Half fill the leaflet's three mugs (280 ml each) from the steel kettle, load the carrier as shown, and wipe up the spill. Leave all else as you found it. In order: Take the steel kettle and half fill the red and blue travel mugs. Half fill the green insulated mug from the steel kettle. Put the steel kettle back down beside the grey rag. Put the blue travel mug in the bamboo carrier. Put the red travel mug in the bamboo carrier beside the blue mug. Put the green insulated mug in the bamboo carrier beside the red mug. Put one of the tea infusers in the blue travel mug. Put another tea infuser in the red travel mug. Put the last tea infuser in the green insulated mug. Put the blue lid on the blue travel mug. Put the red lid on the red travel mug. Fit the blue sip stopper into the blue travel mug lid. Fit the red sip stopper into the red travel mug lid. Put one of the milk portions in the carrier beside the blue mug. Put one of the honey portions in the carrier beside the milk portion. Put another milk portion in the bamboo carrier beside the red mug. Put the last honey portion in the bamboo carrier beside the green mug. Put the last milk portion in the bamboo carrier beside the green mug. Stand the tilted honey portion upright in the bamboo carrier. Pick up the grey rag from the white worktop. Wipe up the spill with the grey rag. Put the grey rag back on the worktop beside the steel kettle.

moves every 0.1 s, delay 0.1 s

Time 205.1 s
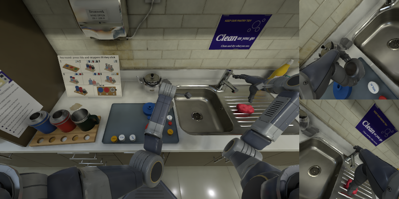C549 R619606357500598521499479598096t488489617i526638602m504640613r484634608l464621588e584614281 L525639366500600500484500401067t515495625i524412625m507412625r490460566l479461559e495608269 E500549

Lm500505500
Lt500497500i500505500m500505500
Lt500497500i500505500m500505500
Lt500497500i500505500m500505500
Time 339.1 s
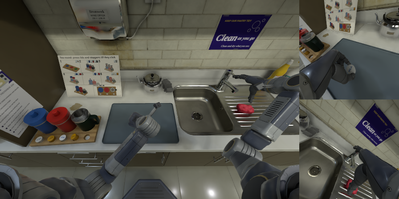C549 R619606357500598521499479598096t488489617i526638602m504640613r484634608l464621588e584614281 L480646335519594529585499447016t515476624i515434625m506455563r490457556l478458551e446633253 E500549

L447499485500490501500
L447499485500490501500
L447499485500490500500
L447500486500490500500
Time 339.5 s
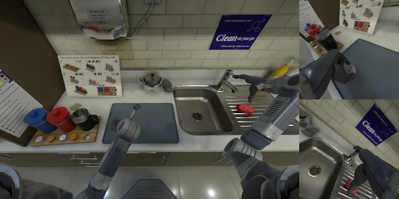C549 R619606357500598521499479598096t488489617i526638602m504640613r484634608l464621588e584614281 L457646328514594531592499460016t515476624i515434625m506455563r490457556l478458551e443634239 E500549

L447500486500490501500
L447499485501490501500
L447499485501490500500
L447499485500490500500
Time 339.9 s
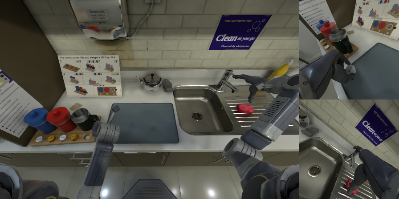C549 R619606358500598521499479598096t488489617i526638602m504640613r484634608l464621588e584614281 L437646323510594533596500473016t515476624i515434625m506455563r490457556l478458551e444633230 E500549

L447499485500490500500
L449499486500491501500
L457501488500492501500
L468503491500494500500
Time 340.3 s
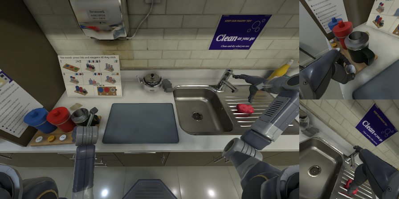C549 R619606358500598521499479598096t488489617i526638602m504640613r484634608l464621588e584614281 L414645317505594534599500486016t515476624i515434625m506455563r490457556l478458551e448632226 E500549

L482503495500497500500
hold
Lt500485496
hold
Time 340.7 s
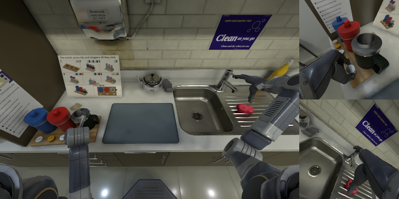C549 R619606358500598521499479598096t488489617i526638602m504640613r484634608l464621588e584614281 L408646316504594534599500490016t515476624i515434625m506455563r490457556l478458551e449632226 E500549

hold
hold
hold
L499504498
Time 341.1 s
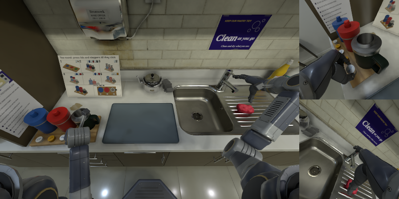C549 R619606358500598521499479598096t488489617i526638602m504640613r484634608l464621588e584614281 L408646316504594534600500490016t514476624i515434625m506455563r490457556l478458551e449632226 E500549

L499509498
L499511498
L499510499500500501500
L499510499
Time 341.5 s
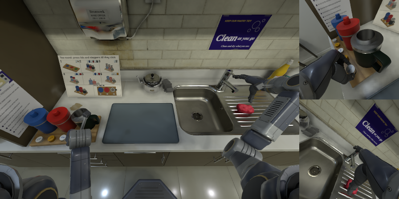C549 R619606358500598521499479598096t488489617i526638602m504640613r484634608l464621588e584614281 L408651315503594534600500490016t514476624i515434625m506455563r490457556l478458551e450631223 E500549

L500509499
hold
L499501499
L499500499
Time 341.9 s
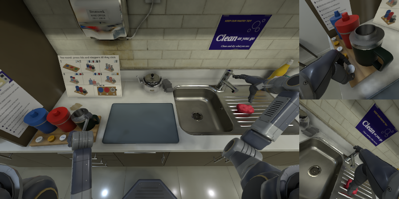C549 R619606358500598521499479598096t488489617i526638602m504640613r484634608l464621588e584614281 L408653315503594534599501490016t514476624i515434625m506455563r490457556l478458551e450631222 E500549

hold
Lt501489497i502511497
Lt500496499i500504499
Lt500501500i500499500
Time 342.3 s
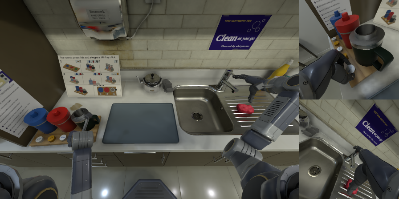C549 R619606358500598521499479598096t488489617i526638602m504640613r484634608l464621588e584614281 L408653315503594534599501490017t514476624i515434625m506455563r490457556l478458551e450631222 E500549

Lt500502500i500498500
Lt500503500i500497500
Lt500504500i500496500
Lt500507500i500491500m500501505r500502504l500502504
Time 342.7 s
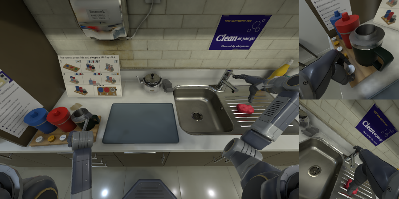C549 R619606358500598521499479598096t488489617i526638602m504640613r484634608l464621588e584614281 L408653315503594534599501490022t514480624i515430626m506455563r490457556l478458551e450631222 E500549

Lt501504500m500502507l500501503
Lm500502508r500502507l501502506
Lm500500506r500500504
Lm500499504r500500503l500500503
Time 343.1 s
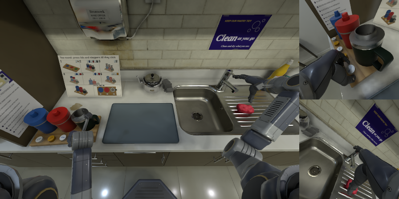C549 R619606358500598521499479598096t488489617i526638602m504640613r484634608l464621588e584614281 L408653315503594534599501490029t515484624i515423626m506457570r490459561l478460555e450631222 E500549

Lm500499503r500500502l500500502
Lr500500502l500500502
Lr500500502
L499498499r500500502
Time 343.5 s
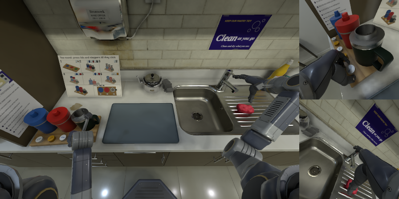C549 R619606358500598521499479598096t488489617i526638602m504640613r484634608l464621588e584614281 L408653315503594534599501490029t515484624i515422626m506456574r490459564l478460559e450631222 E500549

L497489499
L493479499r500501501
L483478499
L473483498
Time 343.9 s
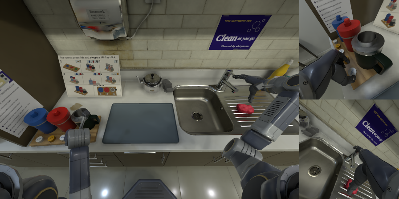C549 R619606358500598521499479598096t488489617i526638602m504640613r484634608l464621588e584614281 L406647316503594534599501490029t515484624i515422626m506456574r490460566l478460559e450632225 E500549

L467488498
L466491498
L478495498
L492499498
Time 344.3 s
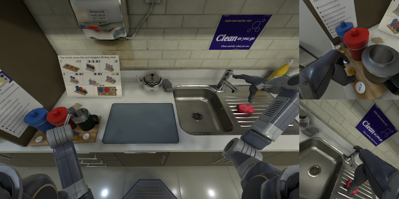C549 R619606358500598521499479598096t488489617i526638602m504640613r484634608l464621588e584614281 L392642315503594534599500490029t515484624i515422626m506456574r490460566l478460559e450633233 E500549

hold
L500500499
hold
hold
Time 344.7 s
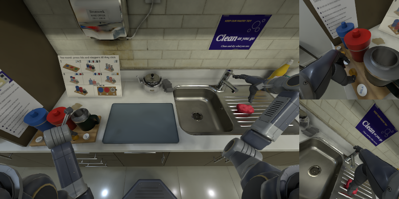C549 R619606358500598521499479598096t488489617i526638602m504640613r484634608l464621588e584614281 L392642315503594534599501490029t515484624i515422626m506456574r490460566l478460559e449633234 E500549

hold
hold
L499501499501500497500t500498500i500503500
L498503498501500495500t501493500i501508499m500500498r500500499l501500499
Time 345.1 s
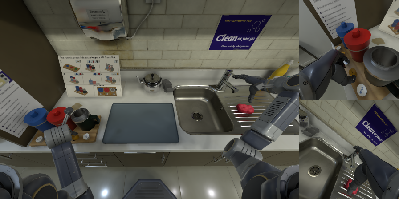C549 R619606358500598521499479598096t488489617i526638602m504640613r484634608l464621588e584614281 L392643315503594534599500490029t515484624i515422626m506456574r490460566l478460559e450633234 E500549

L497505498500500493500t500498500i500503500m499500500r500499500l501501500
L496506498500500491500t500492499i500508499m500500499r500500499l500500499
L496507499501500491500t499502500i499497500m500500501r500500501l500500501
L497507498501499491500l500500501
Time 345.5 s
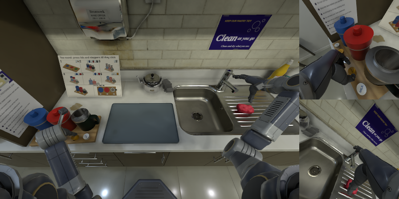C549 R619606358500598521499479598096t488489617i526638602m504640613r484634608l464621588e584614281 L391645315516592535599487490019t515477624i515430625m506457573r490460565l479461559e449634238 E500549

L498508498500500493500m500500501
L498510498500500496500
L499510499
L499510499
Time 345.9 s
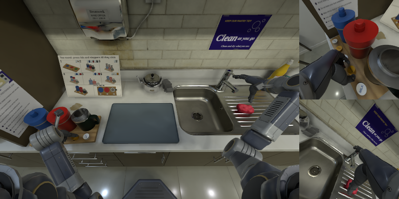C549 R619606357500598521499479598096t488489617i526638602m504640613r484634608l464621588e585614281 L391649314522591535598480490025t515481624i515425625m506457574r490460566l479461560e449634238 E500549

L500508499
L500506499
hold
L499501499
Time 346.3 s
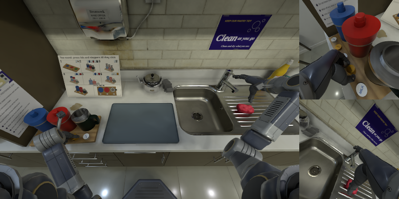C549 R619606358500598521499479598096t488489617i526638602m504640613r484634608l464621588e584614281 L391652315522591535598480490025t515481624i515425625m506457574r490460566l479461560e450634237 E500549

hold
hold
Lt500496500i500503500
Lt500495500i500504500
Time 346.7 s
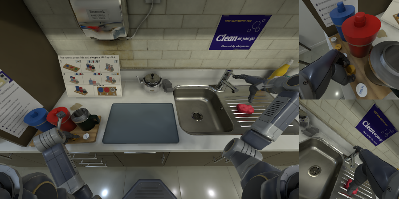C549 R619606358500598521499479598096t488489617i526638602m504640613r484634608l464621588e584614281 L391652314522591535598480490025t515481624i515425625m506457574r490460566l479461560e450634237 E500549

Li500504500
Lt500496500i500504500
Lt500496500i500504500
Lt500501500i500504500
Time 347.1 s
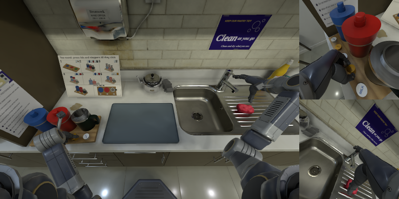C549 R619606358500598521499479598096t488489617i526638602m504640613r484634608l464621588e584614281 L391652314522591535598480490018t515476624i515430625m506457574r490460566l479461560e449634237 E500549

Lt500502500i500502500
Lt500496499i500503499r500500499
Lt501491498i501507498m500500497r500500497l500500498
Lt501489498i501509498l501500497
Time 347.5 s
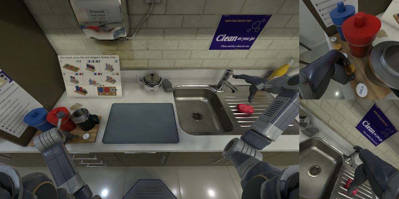C549 R619606358500598521499479598096t488489617i526638602m504640613r484634608l464621588e584614281 L391652314522591535598480490018t515477624i515431625m506457574r490460566l479461560e450634237 E500549

Lm500500497r500500497
Lm500500497r500500497l501499497
Lm500500497r500500497
Lm500500497r500500497l500500498
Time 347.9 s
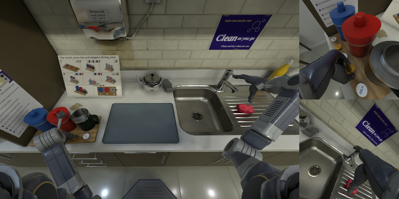C549 R619606358500598521499479598096t488489617i526638602m504640613r484634608l464621588e584614281 L391652314522591535598480490016t515475624i515432625m506456569r490460562l479460555e450634237 E500549

Lm500500497r500500497l500500498
hold
L500497499m500500497r500499497l500499498
L500495499
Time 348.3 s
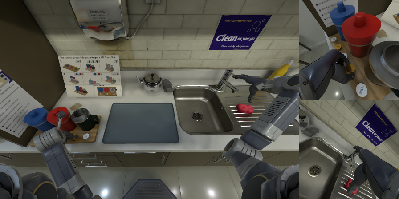C549 R619606358500598521499479598096t488489617i526638602m504640613r484634608l464621588e584614281 L391652314522591535598480490016t515475624i515432625m506456566r490460559l479460553e450634237 E500549

L500496499500500503500
L501497499500500506500m500499498r499499499l500499498
L502498499500500508500
L502499499499500509500
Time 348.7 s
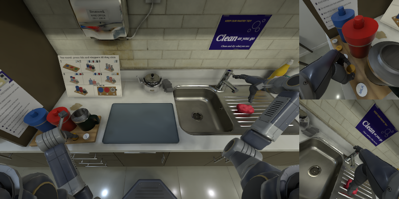C549 R619606357500598521499479598096t488489617i526638602m504640613r484634608l464621588e585614281 L391651314515593535599488491017t515475624i515432625m506456564r490459557l478459551e450633234 E500549

L502499499499500508500m500499499r500499499
L501499499500500508500
L501500499500500509500
L501500499500500509500
